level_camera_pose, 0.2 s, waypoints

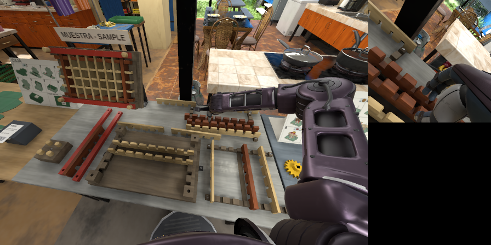R 132 499 460, 0 100 -1, 16 1 99, 25, tips 13 20 105, 20 58 106, 5 58 105, -9 33 56, -18 34 49. Base. Camera 606, 0 76 64, 100 0 0
R533625365500600499516501599025t500500500i500500500m500500500r500500500l500500500 B500500500

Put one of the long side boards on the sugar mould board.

R544626372500600500516500599025i500501500m500501500l501500499
